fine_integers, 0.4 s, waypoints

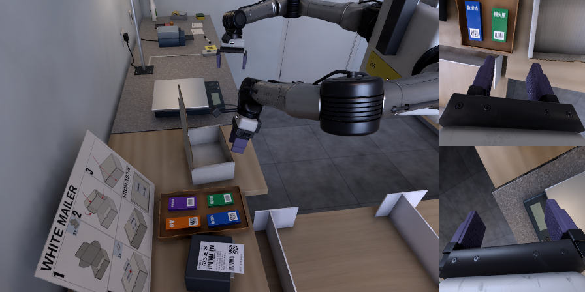R 558 -266 253, 6 41 -91, 99 -15 0, 94. L 557 163 187, 28 22 -93, 8 -98 -21, 51. Camera 615 823 741, -1 -76 -65, -100 1 0
55846,-26572,25299,-21367,-18413,-4672,9400,55705,16256,18679,-28918,-669,-4331,5096

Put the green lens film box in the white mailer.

55791,-26631,25245,-21294,-18448,-4745,9400,55913,13144,14837,-30671,-3373,-4020,5096
